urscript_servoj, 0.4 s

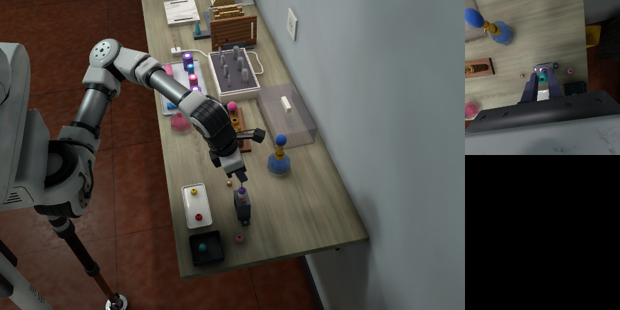R joints -70 107 74 127 82 84 -63, 662 16 175, 30 1 -95, 3 -100 0, 19. Torso joints 566. Camera 521 -637 1020, 12 64 -76, 98 -21 -3
servoj([-1.2237, 1.8740, 1.2876, 2.2235, 1.4325, 1.4622, -1.0920])
rq_move(210)
set_torso([0.566])

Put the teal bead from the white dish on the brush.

servoj([-1.2202, 1.8463, 1.3556, 2.2543, 1.4985, 1.4238, -1.1158])
rq_move(224)
